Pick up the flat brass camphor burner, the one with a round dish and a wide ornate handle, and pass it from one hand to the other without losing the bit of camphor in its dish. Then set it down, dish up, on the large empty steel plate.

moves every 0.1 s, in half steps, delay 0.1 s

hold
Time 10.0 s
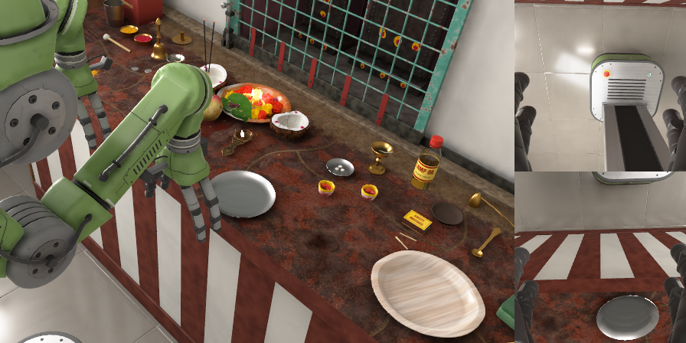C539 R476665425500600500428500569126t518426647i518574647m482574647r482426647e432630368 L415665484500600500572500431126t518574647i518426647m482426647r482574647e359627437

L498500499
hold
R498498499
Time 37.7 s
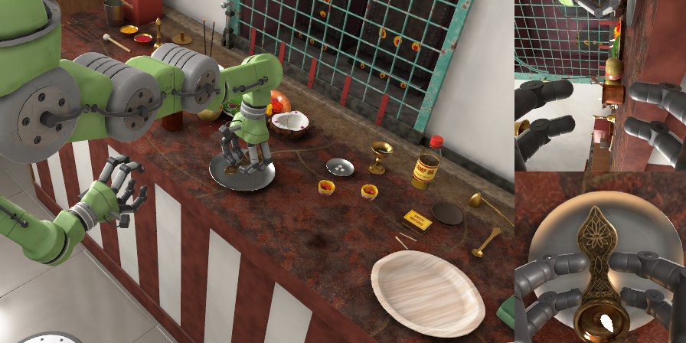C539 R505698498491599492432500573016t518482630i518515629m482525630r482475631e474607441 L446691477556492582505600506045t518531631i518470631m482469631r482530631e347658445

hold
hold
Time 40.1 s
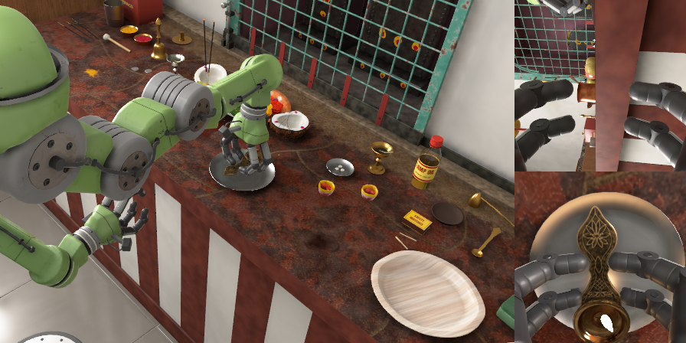C539 R505698497491599492432500573016t518482630i518515629m482525630r482475631e473618437 L446709476556492582504600506045t518531631i518470631m482469631r482530631e348675445

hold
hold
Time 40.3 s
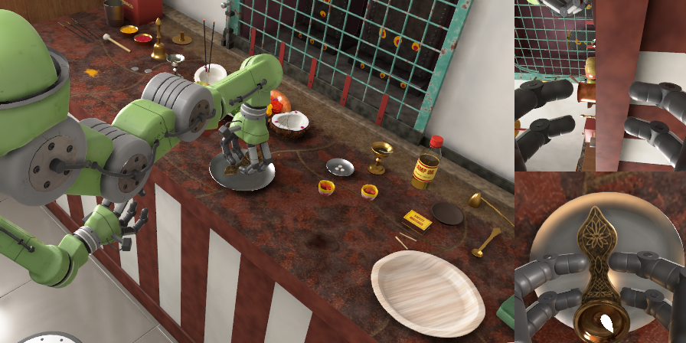C539 R505698497491599492432500573016t518482630i518515630m482525630r482475631e472619437 L446709476556492582504600506045t518531631i518470631m482469631r482530631e347675445

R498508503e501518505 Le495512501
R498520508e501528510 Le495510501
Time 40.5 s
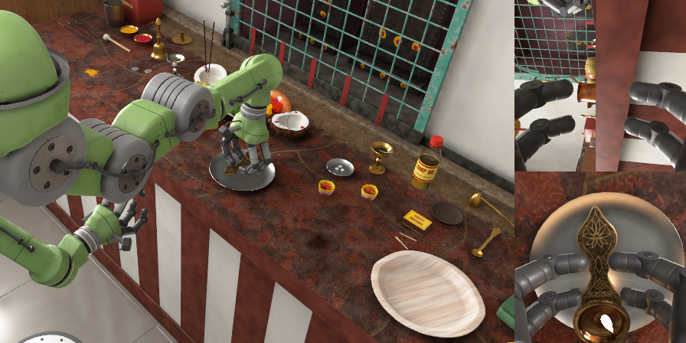C539 R505698498491599492432500573016t518482630i518515630m482525630r482475631e472619437 L446709476556492582505600506045t518531631i518470631m482469631r482530631e347676445

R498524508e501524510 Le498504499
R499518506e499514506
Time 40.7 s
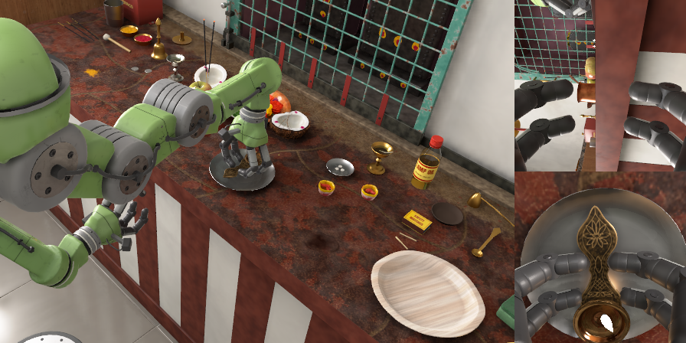C539 R505701499491599492432500573016t518482630i518515630m482525630r482475631e473622438 L446709476556492582504600506045t518531631i518470631m482469631r482530631e346677446

R498516499e501516503 Le500504500
R498510499i500498499m500497499r500504499e500514500 Le500500500
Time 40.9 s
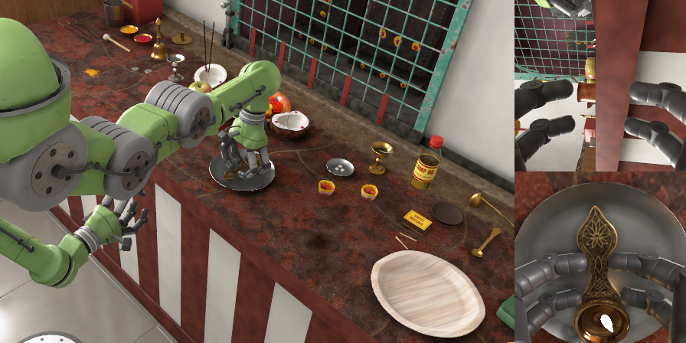C539 R504703499491599491432500573016t518482630i518515630m482525630r482475631e473623439 L446709477556492582504600506045t518531631i518470631m482469631r482530631e346677446

Ri500499500m500499500r500501500
Rt500499500i500501500m500501500r500499500
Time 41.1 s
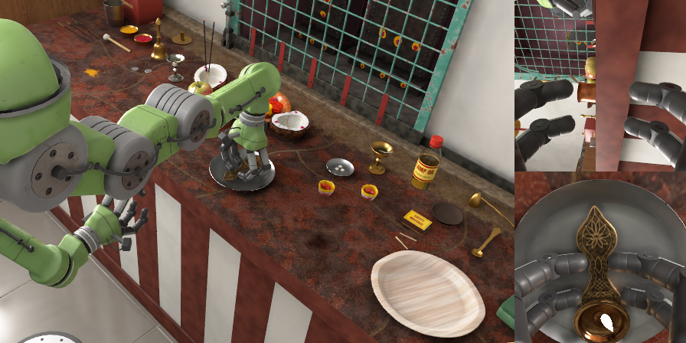C539 R505704500491599492432500573016t518482630i518515629m482525630r482475631e473625439 L446709476556492582504600506045t518531631i518470631m482469631r482530631e346677446

Rt500498500i500502500r500499500 L500500500
Rt500497500i500503500m500502499r500498499
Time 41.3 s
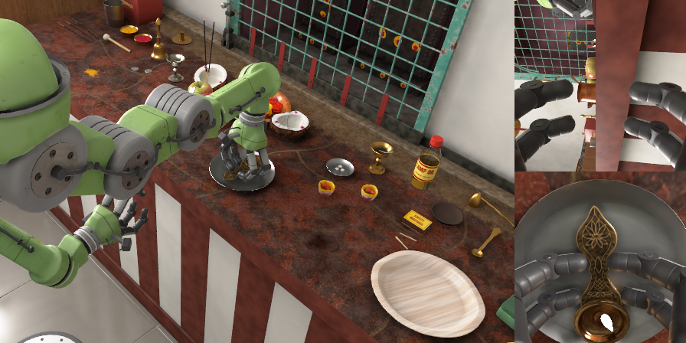C539 R505704499491599492432500573017t518482630i518515629m482526631r482474631e473625439 L446709476556492582505600506045t518531631i518470631m482469631r482530631e346677446

Rt500497500i500503500m500503500r500497500
Rt500493501i500508500m500507501r500493500
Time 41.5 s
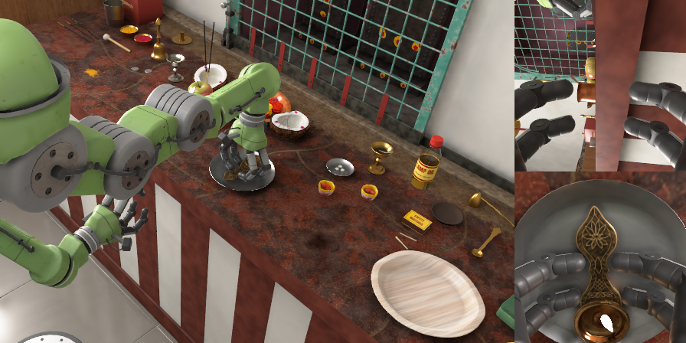C539 R504704499491599492432500573021t518480630i518517629m482527630r482474630e473625439 L446709477556492582505600506045t518531631i518470631m482469631r482530631e346677445

Rt500490502i500514501m500511506r500489505
Rt500491502m500512507r500488506
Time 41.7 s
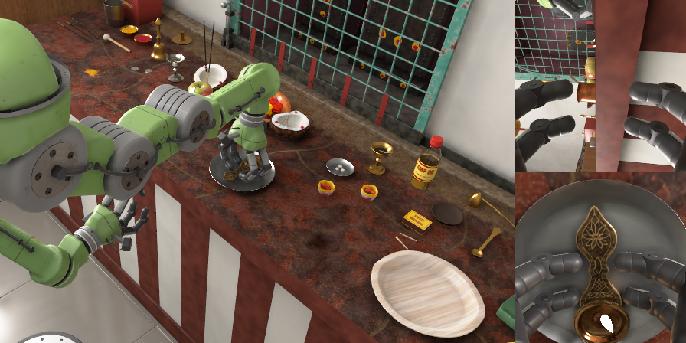C539 R504704500491599492432500573028t518476630i518520629m482529630r482471630e473625439 L446709477556492582505600506045t518531631i518470631m482469631r482530631e346677445

Rt500494501m500511507r500490506
Rm500510505r500492504
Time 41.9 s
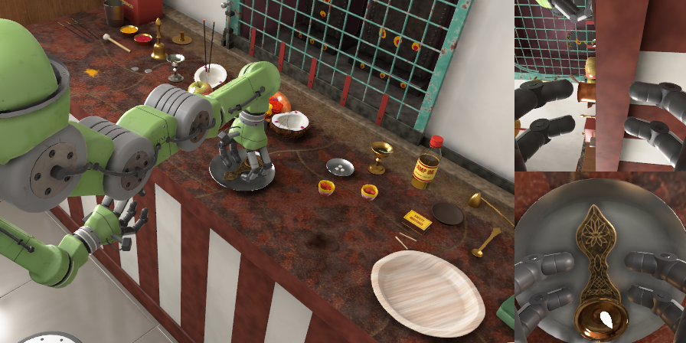C539 R505703500491599493432500573043t518470632i518529630m482534634r482466634e473625439 L446709476556492582505600506045t518531631i518470631m482469631r482530631e346677445

Rt500499499m500509504r500494503
Rm500508504
